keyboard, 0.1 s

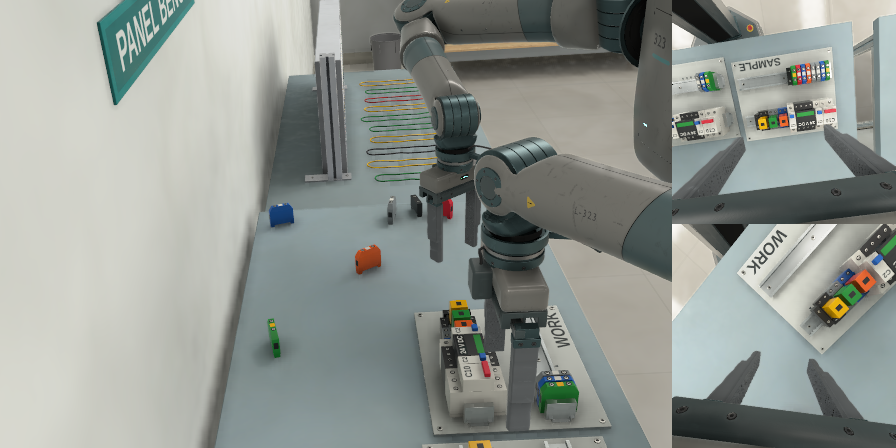R 177 717 1226, 0 100 0, -82 0 -58, 77. L 163 587 693, 0 100 0, 0 0 -100, 128. Base. Camera 834, -3 47 88, 100 6 0

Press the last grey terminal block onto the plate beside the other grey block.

R> a9 f3 w28 q3
